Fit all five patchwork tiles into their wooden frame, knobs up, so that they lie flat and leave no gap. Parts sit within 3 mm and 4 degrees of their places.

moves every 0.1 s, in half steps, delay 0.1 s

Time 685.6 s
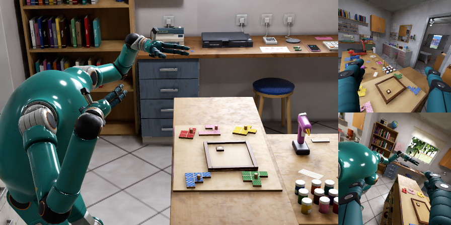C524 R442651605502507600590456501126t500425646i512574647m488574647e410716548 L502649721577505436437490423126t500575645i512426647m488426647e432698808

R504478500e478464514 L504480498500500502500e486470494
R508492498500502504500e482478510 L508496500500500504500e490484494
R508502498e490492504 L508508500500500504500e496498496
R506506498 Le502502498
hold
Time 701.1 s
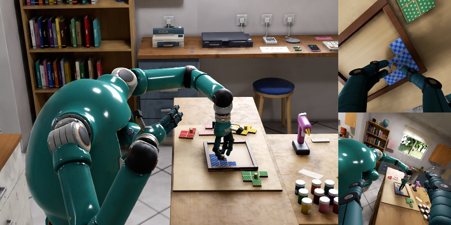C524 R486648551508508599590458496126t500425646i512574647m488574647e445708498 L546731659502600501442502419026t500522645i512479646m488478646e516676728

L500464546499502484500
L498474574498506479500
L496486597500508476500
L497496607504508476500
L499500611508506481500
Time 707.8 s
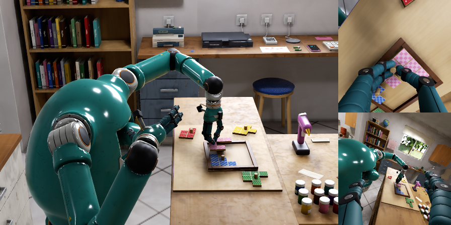C524 R486648551508508599590458496126t500425646i512574647m488574647e445708498 L539731684500600500572500569002t500511645i512493646m488490646e499665747

hold
hold
L498500499497500501500
L497504498496500502500
L497508498
L499510497
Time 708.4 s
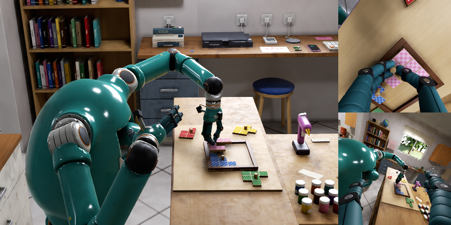C524 R486648551508508599590458496126t500425646i512574647m488574647e445708499 L538731683499600498572502569002t500511645i512493646m488490646e498665747

L501510498
L502510501
L499510502
L499510502
L500508500
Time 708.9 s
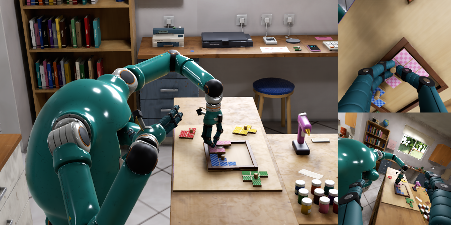C524 R486648551508508599590458496126t500425646i512574647m488574647e445708499 L538734683499600498572502569002t500511645i512493646m488490646e499666747

L500508500
L500508500i500501500
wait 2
Lt500494498i500502499
L500502500t500497499i500501500m500503499
L500500500t500501500i500499500m500499500
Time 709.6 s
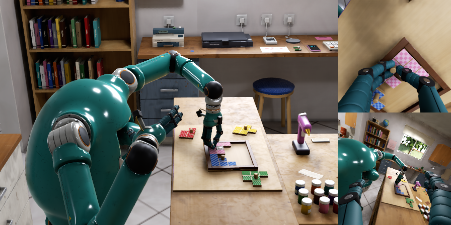C524 R486648551508508599591458496126t500425646i512574647m488574647e445708499 L538736683499600498572502569004t500512645i512492646m488489646e499667747

Lt500502500i500498500m500498500
Lt500503500i500497500m500497500
Lt500504500i500495500m500496500
L500496500t500509500i500487500m500491500
L500482500
L497468505t500506501
L490458522500502500500i500497501
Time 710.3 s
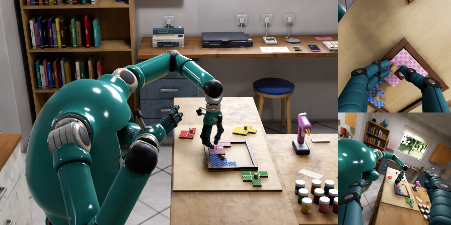C524 R486648551508508599590458496126t500425646i512574647m488574647e445708498 L538732684499600498572502569024t500521645i512480646m488480646e498665748

L479456544500504500500
L466464574500506500500
L456476596502508501500
L451494607502510501500
L451510607500510500500
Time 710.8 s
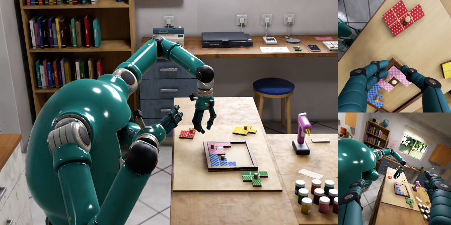C524 R486648551508508599590458496126t500425646i512574647m488574647e445708499 L528724705499600499576501565026t500522646i512479647m488479646e477647756

L456524599500508500500
L464534584503506499500
L475530558502504501500
L487518530500504500500
L495508511
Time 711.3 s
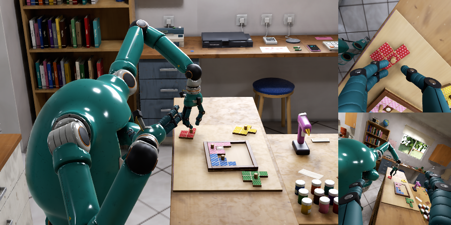C524 R486648551508508599590458496126t500425646i512574647m488574647e445708499 L520731723500600499580501560026t500522646i512479647m488479646e464634755

hold
hold
hold
L497506501t500495500i500506500m500504501
L496512499502498501500
L496518499t500495500i500506500m500504501
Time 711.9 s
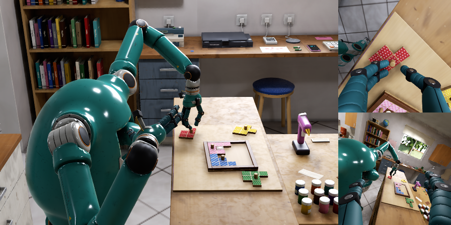C524 R486648551508508599590458496126t500425646i512574647m488574647e445708498 L519733724499600500580501561020t500519646i512483647m488481647e464634755

L497520501t500495500i500506500m500506500
L497518501t500495500i500506500m500506500
L497514501t500495500i500506500m500507500
L500508500t500495500i500506500m500506500
L500504500t500495500i500506500m500506500
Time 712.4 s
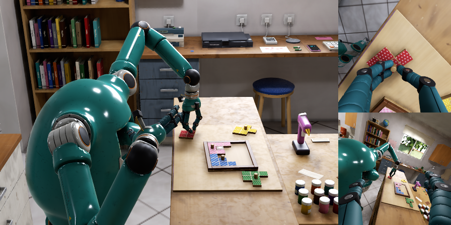C524 R486648551508508599590458496126t500425646i512574647m488574647e445708498 L518737724499600500579501561006t500512646i512491647m488489647e466636755

L500502500t500498499i500502499m500502499
Lt500496498i500504498m500504498
Lt500492496i500506497m500506497
Lt500491496i500507497m500507497
hold
Li500505498
Lt500494498i500503499m500506498
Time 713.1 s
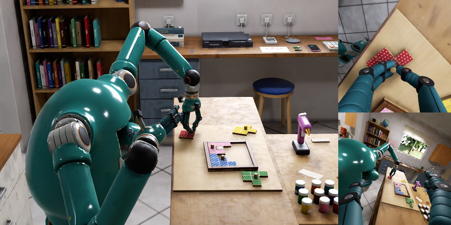C524 R486648551508508599590458496126t500425646i512574647m488574647e445708499 L518737724499600500579501561002t500511645i512493646m488490647e466636755

hold
L501498498
L505484493
L513470485
L531458463501496498500
